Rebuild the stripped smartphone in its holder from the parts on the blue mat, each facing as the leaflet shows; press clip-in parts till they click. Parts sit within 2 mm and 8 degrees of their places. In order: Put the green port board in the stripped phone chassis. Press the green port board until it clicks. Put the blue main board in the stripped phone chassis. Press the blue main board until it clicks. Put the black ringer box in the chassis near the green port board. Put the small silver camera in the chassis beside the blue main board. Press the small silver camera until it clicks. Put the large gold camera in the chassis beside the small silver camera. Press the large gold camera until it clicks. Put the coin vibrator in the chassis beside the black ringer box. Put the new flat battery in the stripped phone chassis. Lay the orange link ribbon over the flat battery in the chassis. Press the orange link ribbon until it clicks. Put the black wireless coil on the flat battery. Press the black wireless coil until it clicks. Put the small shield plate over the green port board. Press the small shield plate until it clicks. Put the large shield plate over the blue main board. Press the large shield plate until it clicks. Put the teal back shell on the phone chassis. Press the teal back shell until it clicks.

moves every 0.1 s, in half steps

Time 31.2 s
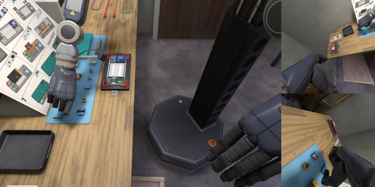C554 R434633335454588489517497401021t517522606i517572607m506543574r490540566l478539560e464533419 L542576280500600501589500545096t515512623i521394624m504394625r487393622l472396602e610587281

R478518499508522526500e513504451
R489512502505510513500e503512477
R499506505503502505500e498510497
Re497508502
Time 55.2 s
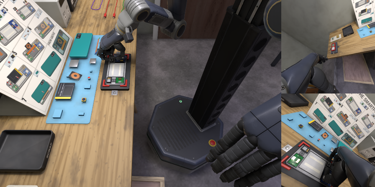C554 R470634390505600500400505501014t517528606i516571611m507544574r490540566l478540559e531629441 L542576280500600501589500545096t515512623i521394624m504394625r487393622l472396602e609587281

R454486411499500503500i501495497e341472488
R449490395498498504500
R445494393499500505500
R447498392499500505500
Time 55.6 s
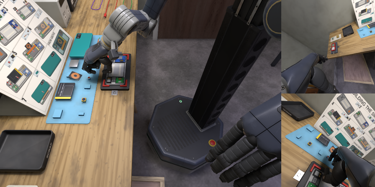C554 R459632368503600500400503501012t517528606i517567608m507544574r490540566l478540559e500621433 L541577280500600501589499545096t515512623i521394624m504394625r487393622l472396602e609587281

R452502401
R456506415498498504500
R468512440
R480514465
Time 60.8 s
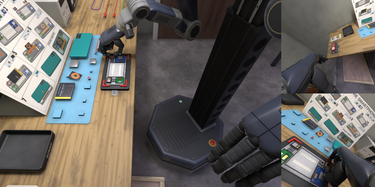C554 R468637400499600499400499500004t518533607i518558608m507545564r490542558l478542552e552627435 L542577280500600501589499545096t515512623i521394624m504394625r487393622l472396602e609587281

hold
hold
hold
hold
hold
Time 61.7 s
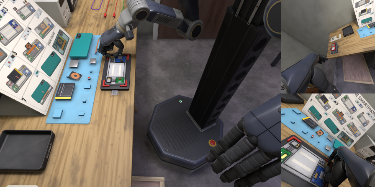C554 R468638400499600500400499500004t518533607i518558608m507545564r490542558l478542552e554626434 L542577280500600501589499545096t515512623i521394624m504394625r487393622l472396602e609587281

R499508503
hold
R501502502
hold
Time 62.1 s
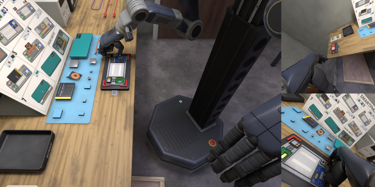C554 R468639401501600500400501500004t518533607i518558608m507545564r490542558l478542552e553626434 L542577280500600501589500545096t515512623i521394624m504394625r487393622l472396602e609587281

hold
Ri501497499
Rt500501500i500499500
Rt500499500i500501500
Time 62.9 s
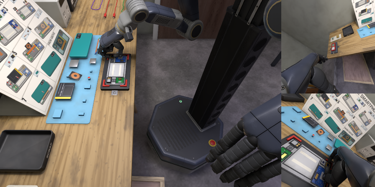C554 R468639400501600500400501500008t518531606i518562608m507545564r490542558l478542552e553626434 L542577280500600501589499545096t515512623i521394624m504394625r487393622l472396602e609587281

Rt500497500
hold
R501494502
R502486503t500498501
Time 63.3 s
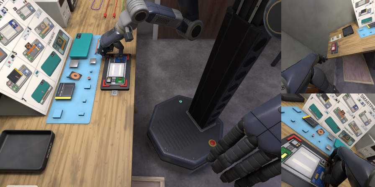C554 R468639400501600500400501500010t518529606i518563608m507545564r490542558l478542552e553626435 L542577280500600501589500545096t515512623i521394624m504394625r487393622l472396602e609587281

R509482504499500498500t500501501i500501500m500499503r500500502l500500502
R519484505499500494500t500502500m500499506r501498503l500500503
R522494506499500491500m500500506r501497504l501498504
R522502506499500491500m499500506r500498504l500499503
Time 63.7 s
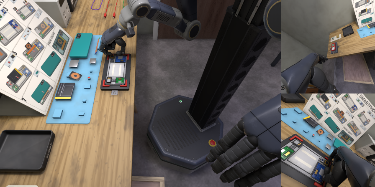C554 R471636401505600500400505500009t518529607i518563608m507544569r490540561l478541555e551627435 L542577280500600501589500545096t515512623i521394624m504394625r487393622l472396602e609587281

R515508505r500500502
R506514503501500497500m500500503r500500502l500500502
R501516502r500500502
R499518503
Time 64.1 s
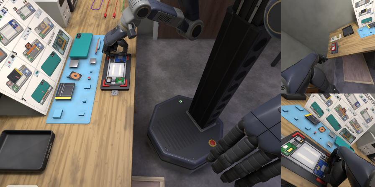C554 R473638401507600500400507500009t518530606i518563607m506544574r490539564l478540558e553626434 L542577280500600501589500545096t515512623i521394624m504394625r487393622l472396602e609587281

R501520502i500501501r500500502
R505522501i499502502r500501501l501499501
R504520500i499503503r500501501
Ri499504505
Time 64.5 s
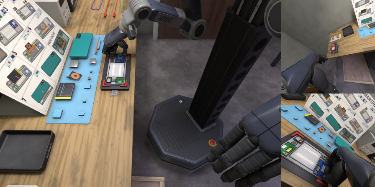C554 R473639401505600499400505501008t518530606i518562604m507544574r490540565l479540559e556625434 L542577280500600501589500545096t515512623i521394624m504394625r487393622l472396602e609587281

hold
Ri499505507
R504516500i499505506
R504504500i498506507
R502490499501498495500i498507507
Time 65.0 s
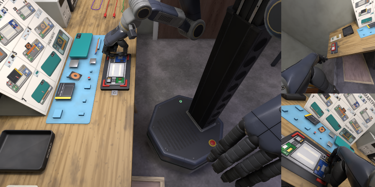C554 R473638401506600500400506500009t518530606i518563608m507544574r490540566l479539559e555626434 L542577280500600501589500545096t515512623i521394624m504394625r487393622l472396602e609587281

R493480492501490497500
R483474482500478500500
R465476463499458503500i501498498
R449480444499440503500i501496496
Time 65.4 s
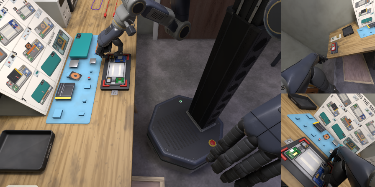C554 R467634394505600502403506476011t518530606i517567610m507544574r490540566l479539559e541628438 L542576280500600501589500545096t515512623i521394624m504394625r487393622l472396602e609587281

R437488430498426504500
R431496424496418505500e375482535
R433502428494422506500
R442506436493430504500
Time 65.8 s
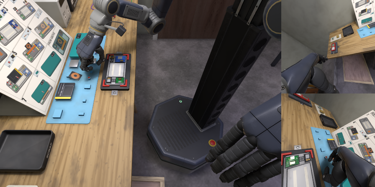C554 R453633378502600502433503426010t518530606i518564608m507544574r490540566l479539559e513625445 L541577280500600501589500545096t515512623i521394624m504394625r487393622l472396602e609587281

R459510452495448503500
R475512473495470503500
R489508488497486502500
hold
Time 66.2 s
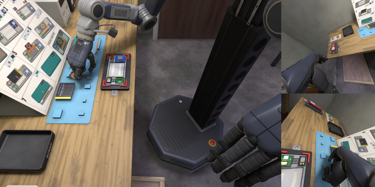C554 R447635372500600501449501414010t518530606i518564608m507544574r490540566l479539559e503621446 L542576280500600501589500545096t515512623i521394624m504394625r487393622l472396602e609587281

R501500502
R501502502
hold
hold
hold
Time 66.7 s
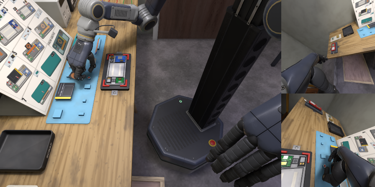C554 R447636372500600501449500414010t518530606i518564608m507544574r490540566l479539559e504621446 L542577280500600501589499545096t515512623i521394624m504394625r487393622l472396602e609587281

R501502502
R501508502
R501518502
R501524502498498501500
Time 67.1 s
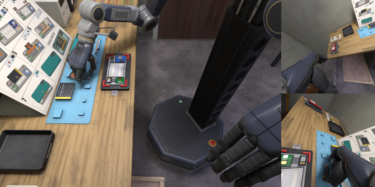C554 R447639372500600500449500414010t518530606i518564608m507544574r490540566l479539559e505622446 L542577280500600501589500545096t515512623i521394624m504394625r487393622l472396602e609587281

R503518501
R502512503
hold
hold
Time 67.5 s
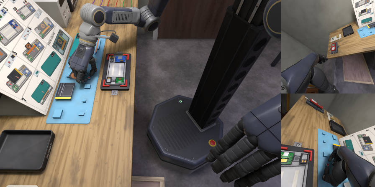C554 R447641372500600500450500413010t518530606i518564608m507544574r490540566l479539559e507623446 L542577280500600501589500545096t515512623i521394624m504394625r487393622l472396602e609587281

hold
Rt500503500i501495500
hold
Rt500503500i501495500
Rt499503500i500495500
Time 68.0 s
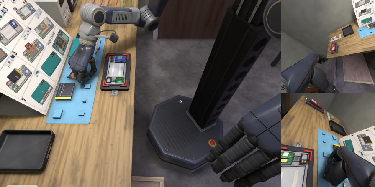C554 R448641372500600500450500413004t518533607i519559608m507544574r490540566l479539559e507623446 L542577280500600501589500545096t515512623i521394624m504394625r487393622l472396602e609587281

Ri500495500
Rt500503500i501495500
Rt500503500i501495500
Rt500499499i500499499
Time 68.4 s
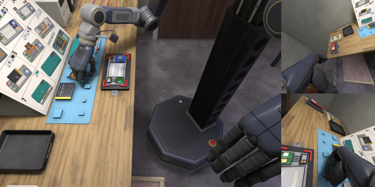C554 R447641372500600500450500413000t517535607i519555609m507544574r490540566l479539559e507623446 L542577280500600501589500545096t515512623i521394624m504394625r487393622l472396602e609587281

Rt500502497i500497497m500500498r500500498l500500499
Rt501503497i501496497m500500497r500500497l500500497
Rt501504498i501496498m500500497
Rm500500497r500500497l501500497
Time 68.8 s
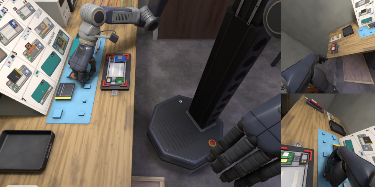C554 R447641372500600500450500413000t518534606i519555608m507544571r490540563l479539557e507623446 L542577280500600501589499545096t515512623i521394624m504394625r487393622l472396602e609587281

Rm500500497r500500497
Rm500500497l500501498
Rm500500497r500500497l500501498
R501498502
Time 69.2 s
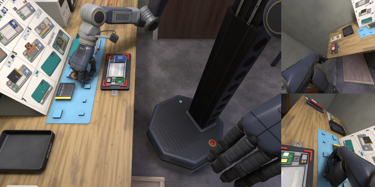C554 R448641372500600500450500413000t518534606i519555608m507544567r490540560l479540554e507623446 L542577280500600501589500545096t515512623i521394624m504394625r487393622l472396602e609587281

R501494502m500500497r500501498l500501498
R504484500
R509472499500496500500
R530466496500482500500r499501499
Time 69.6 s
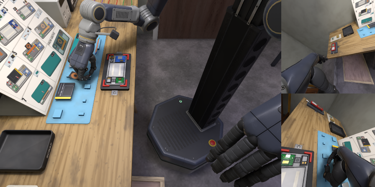C554 R449637372500600500453500412000t518534606i519555608m507544565r491541558l479541552e506622446 L542577280500600501589499545096t515512623i521394624m504394625r487393622l472396602e609587281

R562464492500462500500
R584476489500448500500
R593496486499444498500e510502506
R580514486499452498500
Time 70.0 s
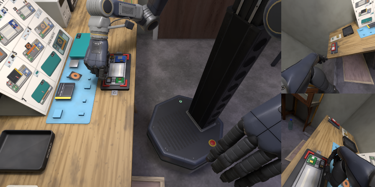C554 R467633369500600500489499401000t518534606i519555608m507544565r490541558l478541552e506623447 L542576280500600501589500545096t515512623i521394624m504394625r487393622l472396602e609587281

R551522492500468500500
R527518498500484500500
R510510501
hold
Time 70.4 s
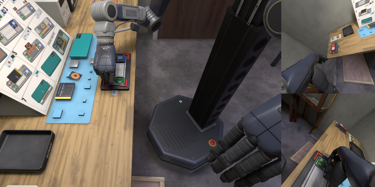C554 R472637368500600499499499400000t518534606i519555608m507544565r490541558l478541552e510624446 L542577280500600501589499545096t515512623i521394624m504394625r487393622l472396602e609587281

hold
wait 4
R501502502
R501504502
R500508500502498499500
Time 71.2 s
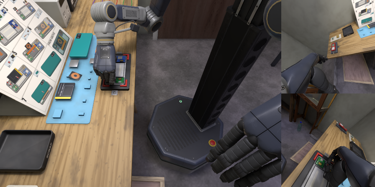C554 R472637368500600500499500400000t518534606i519555608m507544565r490541558l478541552e510624446 L542577280500600501589500545096t515512623i521394624m504394625r487393622l472396602e609587281

R500512500
R500510500
R500506500
hold
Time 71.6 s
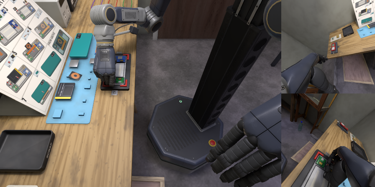C554 R472639367500600500500500400000t518534606i519555608m507544565r490541558l478541552e510624446 L542577280500600501589499545096t515512623i521394624m504394625r487393622l472396602e609587281

hold
Rt500503499i500497498r500501500
Rt500501500i500499500r500501500
Rt500499500i500501500r500499500
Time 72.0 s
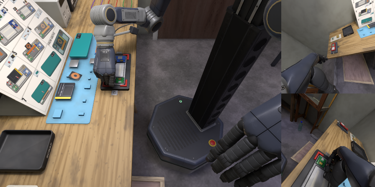C554 R472640367500600500500500400000t518534607i519555608m507544565r490542558l478541552e510624446 L542577280500600501589500545096t515512623i521394624m504394625r487393622l472396602e609587281

Rt500498500i500503500r500499500
Rt500496501i500504500
Rt500498500i499505500m500500501r500500501l500500501
Ri499504500m500499504r500500502l500499502
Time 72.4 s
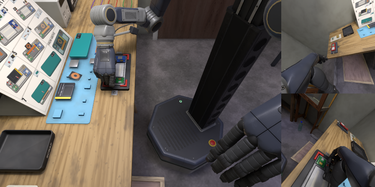C554 R472640367500600500500500400005t518532607i519558608m507544565r490541558l478541552e511624446 L542577280500600501589500545096t515512623i521394624m504394625r487393622l472396602e609587281

Rt500501499
Rt500501500m500500504r500500503l501498503
R501492502m500500504r500500503l501499504
R501484502m500500505r500500503
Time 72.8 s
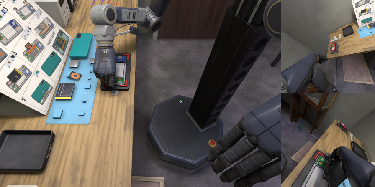C554 R472639367500600500500500400005t518532607i518561608m507543570r490541561l479539556e510624446 L542577280500600501589500545096t515512623i521394624m504394625r487393622l472396602e609587281

R501476502m500500502r500500502l500500503
R502474503m500500502r500500502
R502480503r500500502
R499488503m499500502r500500502
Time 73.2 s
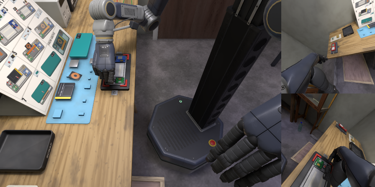C554 R472634367500600500500500400005t518532607i518562608m507543573r490541564l478539559e507623446 L542577280500600501589500545096t515512623i521394624m504394625r487393622l472396602e609587281

R501494502
Rr500499501
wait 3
Rt500499501i500501502
Rt500493508i498510511
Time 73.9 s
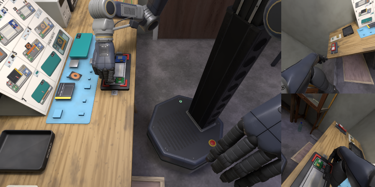C554 R472634367500600500500500400006t518532607i518562608m506543574r490540566l479539559e506622446 L542577280500600501589500545096t515512623i521394624m504394625r487393622l472396602e609587281

Rt501480517i497526517
Rt499466516i497535513
Rt498466508i499529504
Rt498477500i501517498
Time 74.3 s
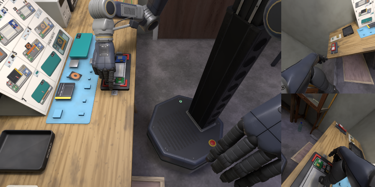C554 R472634367500600500500500400049t518505625i514594626m506543574r490540566l479539559e506622446 L542577280500600501589500545096t515512623i521394624m504394625r487393622l472396602e609587281

Rt498489498
hold
Rt499498499
Ri500501500
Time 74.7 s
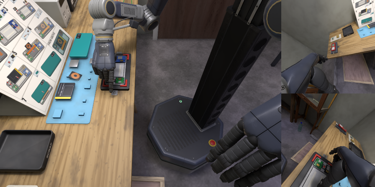C554 R472634367500600500500500400071t515488623i516605624m506543574r490540566l479539559e506622446 L542577280500600501589500545096t515512623i521394624m504394625r487393622l472396602e609587281

hold
hold
hold
R491488501500508500500t500513502i499488502
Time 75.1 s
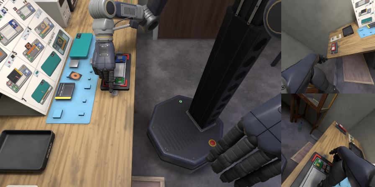C554 R472634367500600500500500400072t515488623i515606624m506543574r490540566l479539559e506622446 L542577280500600501589500545096t515512623i521394624m504394625r487393622l472396602e609587281

R480480498500520500500t500518502
R464480493498540501500t500516501i500486501
R447484489498558501500t500502500i500498500
R435488484500568500500t500507500i500491500m501500498r500501499l500500499
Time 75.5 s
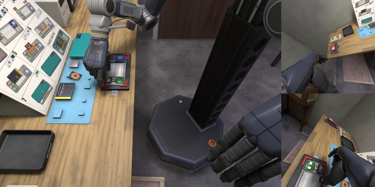C554 R466630366500600500477500403047t515505625i515591626m506543574r490540566l479539559e503621444 L542577280500600501589500545096t515512623i521394624m504394625r487393622l472396602e609587281

R430492483500576500500t500502500i500496500m500501500r500501500l500500501
R426496483498580501500e466486473
R426500483499580503500t500505500i500497500l501500500e460480467
R426502483501578502500t501512500i501490500m500500497r500500498l501500498
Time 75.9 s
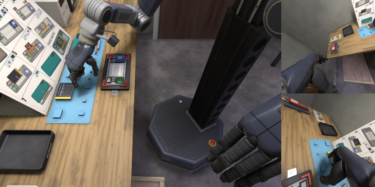C554 R448629361501600500422500437042t515508625i515586626m506544574r490541566l479539560e496618438 L542577280500600501589500545096t515512623i521394624m504394625r487393622l472396602e609587281

R427504482500578500500t500502500i500497500m500499500r500499500l501500500
R433508483499574503500t500495500i500504500l500500501
R442510487499564503500m500500502
R458510492501546502500
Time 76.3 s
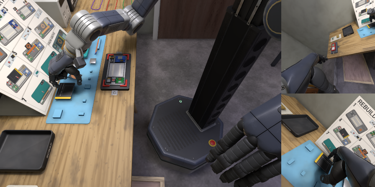C554 R433631357500600499401500487041t515509625i515586626m506543574r490540566l479539560e488612426 L542577280500600501589499545096t515512623i521394624m504394625r487393622l472396602e609587281

R473510497501530502500
R487508501500514500500
R497504502500504500500
R501500502
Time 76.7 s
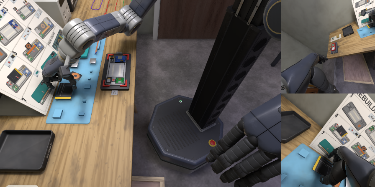C554 R429633356500600500400500501043t515507625i515587626m506544574r490540566l479539560e486610423 L542577280500600501589500545096t515512623i521394624m504394625r487393622l472396602e610587281

hold
hold
hold
hold
R500504504
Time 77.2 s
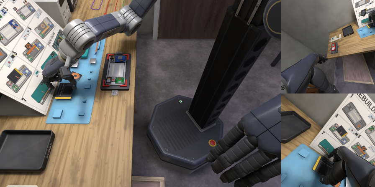C554 R429633356500600500400500501043t515507625i515587626m506544574r490540566l479539560e486610423 L542577280500600501589500545096t515512623i521394624m504394625r487393622l472396602e610587281

R500510504
R499518503
R499524503
R502520503
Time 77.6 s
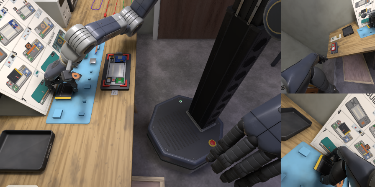C554 R429637356500600500400500501043t515507625i515587626m506544574r490540566l479539560e488611423 L542577280500600501589500545096t515512623i521394624m504394625r487393622l472396602e610587281

R502512503
R499504503
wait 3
Rt500504500i500497500
hold
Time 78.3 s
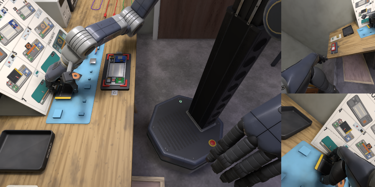C554 R428638356500600500400500501042t515508625i515586626m506544574r490540566l479539560e488612424 L542577280500600501589500545096t515512623i521394624m504394625r487393622l472396602e609587281

Ri500496500
Rt500503500i500496500
Ri500496500
Rt500498500i500496500
Rt500503500i500496500m500500499l500500499
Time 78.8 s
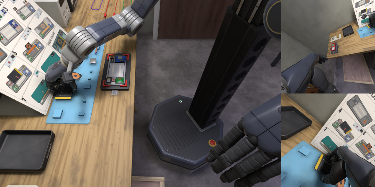C554 R428638356500600500400500501037t515511625i515582626m506544574r490540566l479539560e488612424 L542577280500600501589500545096t515512623i521394624m504394625r487393622l472396602e609587281

Rt501510499i501491499m500500497r500500497l500500497
Rt501516498i501488498l501500497
Rt501514498m501500497r500500497
Rt500516498i501485498m501500497r500500497l501501497
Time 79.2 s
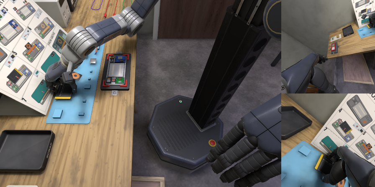C554 R428638356500600500400500501035t515513624i515581625m506544571r490540563l479539557e488612424 L542577280500600501589500545096t515512623i521394624m504394625r487393622l472396602e610587281

Rt500515498i501484498m500500497
Rm500500497r500500497
Rm500500497r500500497l500500498
hold
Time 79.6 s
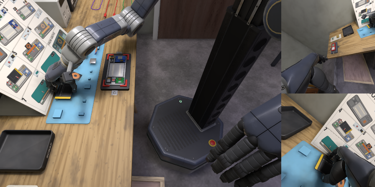C554 R428638356500600500400500501034t515513624i515580625m506544567r490540560l479540554e488612424 L542577280500600501589500545096t515512623i521394624m504394625r487393622l472396602e610587281

R501496502m500500497r500501498l500500498
R501492502
R505486504500494500500
R508480507500486500500m500501498r500501499l500501499
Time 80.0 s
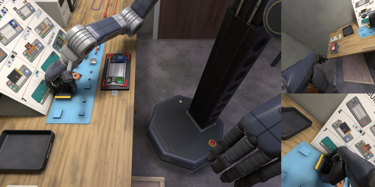C554 R429637356500600500400500499034t515513624i515580625m506544565r490541558l479540552e488612424 L542577280500600501589499545096t515512623i521394624m504394625r487393622l472396602e610587281

R513478511500474500500e499502526
R522476515500456500500e505510541
R533480520500442500500r499501499l500501499e515518547
R536484523500434500500e520518551
